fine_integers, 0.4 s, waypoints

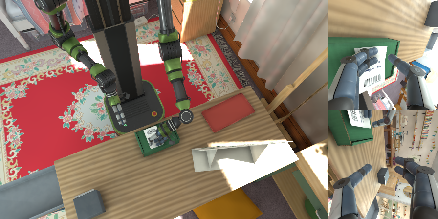R 449 -148 1037, 94 0 -35, 35 0 94, 50, tips 0 -34 145, 12 33 147, -12 33 147. L 593 -31 951, 9 -57 -82, -1 -82 57, 21, tips 0 19 146, 12 -20 148, -12 -19 147. Base. Camera 961 -149 2198, -38 18 -91, 40 92 1
44890,-14750,103653,14642,14629,10170,5015,0,-3435,14529,1152,3309,14680,-1151,3269,14685,59325,-3148,95114,25338,237,1169,2134,0,1865,14559,1151,-2021,14757,-1152,-1938,14712,0,0,0

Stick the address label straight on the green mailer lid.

44936,-14735,103635,14641,14631,10167,5024,0,-3442,14524,1151,3319,14673,-1151,3280,14678,56967,-3168,94614,25326,229,1119,3331,0,1888,14566,1151,-2314,14779,-1152,-3877,15043,15,0,1
